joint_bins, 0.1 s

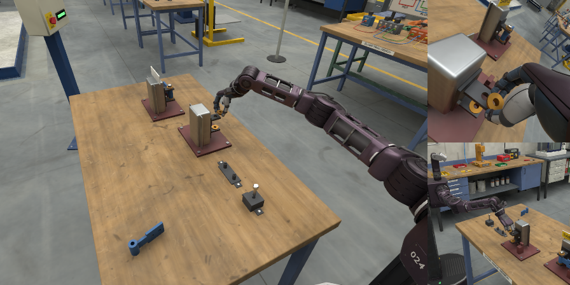R joints 100 82 -84 51 66 -69 41, 414 -699 138, 17 8 -98, 36 -93 -2, 24, tips 13 20 104, 20 56 105, 5 57 105, -9 34 50, -18 34 45. Torso joints 590. Base. Camera 637 127 681, -18 -75 -64, -98 21 3

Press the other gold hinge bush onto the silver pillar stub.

127 121 129 117 129 130 125 29 128 128 128 128 128 128 128 128 128 128 128 128 128 128 128 128 128 128 128
